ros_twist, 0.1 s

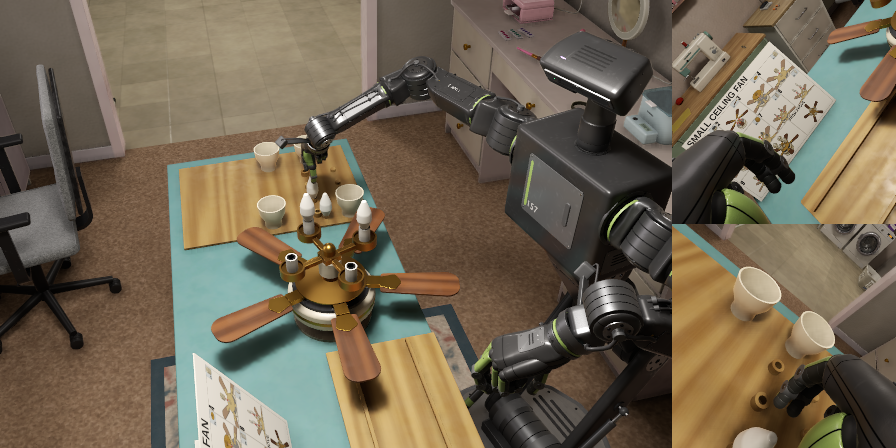R 352 -670 109, 0 0 -100, -21 -98 0, 48, tips 15 15 124, 23 78 125, 6 79 125, -10 40 66, -21 39 59. L 433 346 368, 0 -1 -100, -82 57 0, 48, tips 15 -15 124, 24 -78 125, 6 -79 126, -9 -40 66, -22 -39 60. Base. Camera 916 843 1220, -30 -72 -63, -91 41 -4

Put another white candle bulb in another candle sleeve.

right_twist: {linear: {x: -0.005, y: 0.009, z: -0.130}, angular: {x: 0.00, y: 0.00, z: 0.00}}
right_gripper: {position: 0.048}
right_thumb: {thumb_x: 0.000, thumb_y: 0.000, thumb_z: 0.000}
right_index: {index_x: 0.000, index_y: 0.000, index_z: 0.000}
right_middle: {middle_x: 0.000, middle_y: 0.000, middle_z: 0.000}
right_ring: {ring_x: 0.000, ring_y: 0.000, ring_z: 0.000}
right_little: {little_x: 0.000, little_y: 0.000, little_z: 0.000}
left_twist: {linear: {x: 0.000, y: 0.000, z: 0.000}, angular: {x: 0.00, y: 0.00, z: 0.00}}
left_gripper: {position: 0.049}
left_thumb: {thumb_x: 0.000, thumb_y: 0.000, thumb_z: 0.000}
left_index: {index_x: 0.000, index_y: 0.000, index_z: 0.000}
left_middle: {middle_x: 0.000, middle_y: 0.000, middle_z: 0.000}
left_ring: {ring_x: 0.000, ring_y: 0.000, ring_z: 0.000}
left_little: {little_x: 0.000, little_y: 0.000, little_z: 0.000}
cmd_vel: {linear: {x: 0.000, y: 0.000}, angular: {z: 0.00}}
